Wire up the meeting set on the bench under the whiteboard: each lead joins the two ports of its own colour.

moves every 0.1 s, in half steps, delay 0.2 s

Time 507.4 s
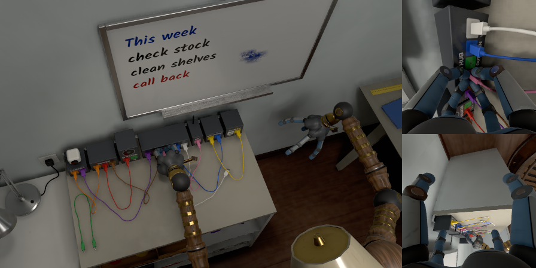C561 R634915472450587493449465422195t500390679i609500679m500609679r391500679e704867378 L475925455469557576581558490022t500525679i514503674m498484675r477498678e525914305

Li523495508m504481506
L495496507i523495509m504482507
L497494505i524495509m505482507r499501500
L498490503i525494510m505483507r501499500
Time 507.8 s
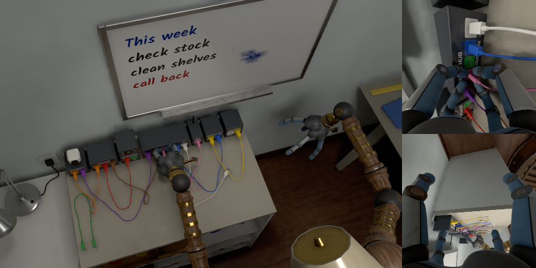C561 R634915472450586493449465422195t500390679i609500679m500609679r391500679e704867379 L475925454469557576581558489029t500526679i519501675m498477676r470503679e525915305

L498490499i525494510m505483507r502499500
L501492491i524494509r503498500
L505494482i523494508r503498500
L507498476502502501500m504492504r503498500
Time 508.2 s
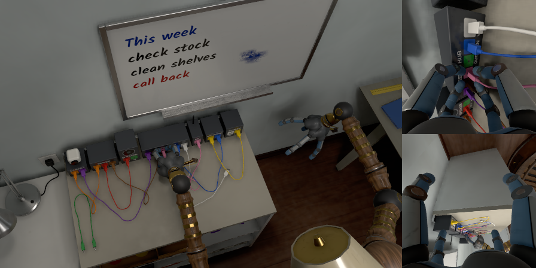C561 R634915472450587493449465422195t500390679i609500679m500609679r391500679e704867379 L476924452469557576581558490041t500526679i531499681m501466682r472502679e525915303

L507506473508504503500i512497504m501501501
L504514473512508504500t500498500i494501499m498513497r503499500
L499520477514510505500t500496498i478504492m497518492r506499497
L496518485514508505500t500491496i468504487m497523489r514500493
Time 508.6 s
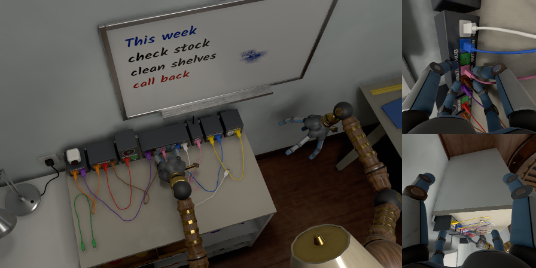C561 R634915472450586493449465422195t500390679i609500679m500609679r391500679e704867378 L478926447471552580579560490042t500526679i543496685m503464683r474500679e526918295

L497512493509504504500t500500501i489503496m498505498r499500500
L500504497506502502500t500503502r496500502
hold
Li503500501
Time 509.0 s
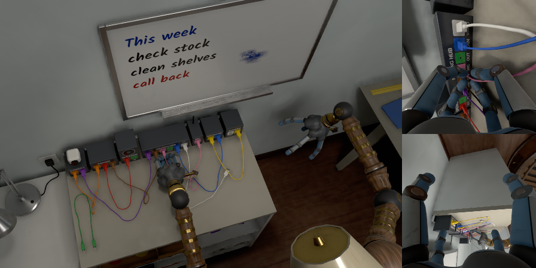C561 R634915472450586493449465422195t500390679i609500679m500609679r391500679e704867378 L477928446473545585577563491026t500523679i522500678m500477678r478500678e526920289

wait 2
Lt500496500i497500500m500503500r502500500
L501498498t500495500i495500500m500505500r504500500
Lt500494500
L498496499t500494500i495500500m500505500r504500500
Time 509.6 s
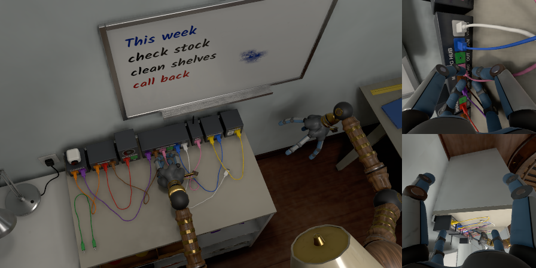C561 R634915472450587493449465422195t500390679i609500679m500609679r391500679e704867378 L477928446473545585577563491024t500521679i522500679m500478679r478500679e526920289

Lt500495500i495500500m500505500r504500500
Lt500494500i495500500m500505500r504500500
L498496496t500494500i495500500m500506500r505500500
Lt500494500i494500500m500506500r505500500
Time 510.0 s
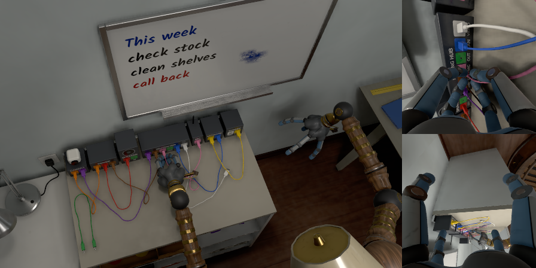C561 R634915472450587493449465422195t500390679i609500679m500609679r391500679e704867378 L477928446473545585577563491011t500515679i516500679m500484679r482500679e526920289

L497496500t500494500i494500500m500506500r505500500
L497498505t500493499i499500499m500501499r505500500
L497500505t500492499r506500499
L495500507t500497498r507500499
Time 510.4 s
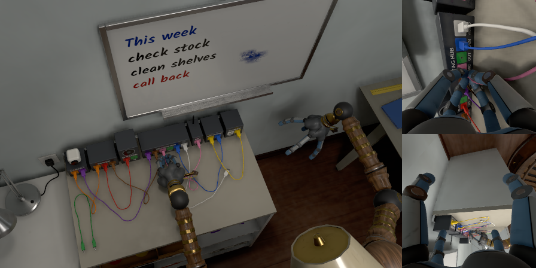C561 R634915472450586493449465422195t500390679i609500679m500609679r391500679e704867378 L477927446473545585577563491004t500510681i513500680m499486680r487500680e526919289

L494498508r507500499
L495498511r507500501
L494500513500500500500t500488495i492500496m501510495r510500494
L494498513t500482491i484500491m501517490r519500486
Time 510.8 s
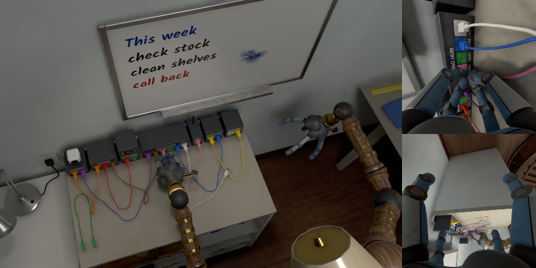C561 R634915472450586493449465422195t500390679i609500679m500609679r391500679e704867379 L477928447473546585577563491004t500510681i513500679m499486679r489500682e526919290

L494498513t500478488i478499486m501523486r525499480
L492500514
L492504514r525500483
L493504517
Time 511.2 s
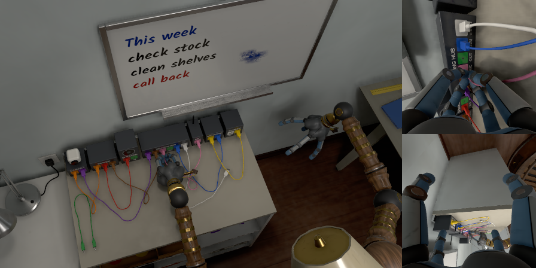C561 R634915472450586493449465422195t500390679i609500679m500609679r391500679e704867379 L476927447473545585577563491001t500509681i511502677m499488678r489501680e526919291

hold
hold
L493506517
L493506520
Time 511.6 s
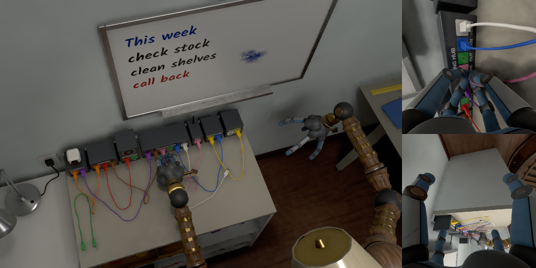C561 R634915471450586493449465422195t500390679i609500679m500609679r391500679e704867379 L476927448473545585577563492001t500509681i511502677m499488678r489501680e526919291

hold
L494506515
L496506517
L495506518
hold
